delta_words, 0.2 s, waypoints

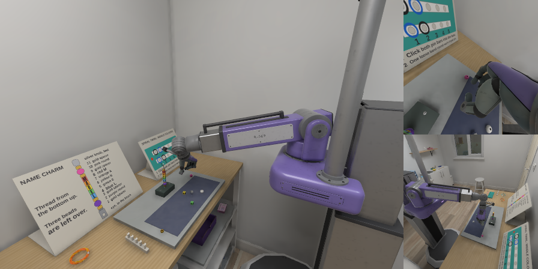R -92 503 919, -12 99 5, 44 0 90, 10, tips 18 27 104, 18 68 105, 6 36 86, -8 31 78, -18 32 70. Camera 1398, 0 30 95, 100 0 0

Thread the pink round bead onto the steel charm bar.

R right 21 down 26 away 40 tipaway 4 cw 2 tipleft 7 close 1t500500500i500500500m500500500r500500499l500500500
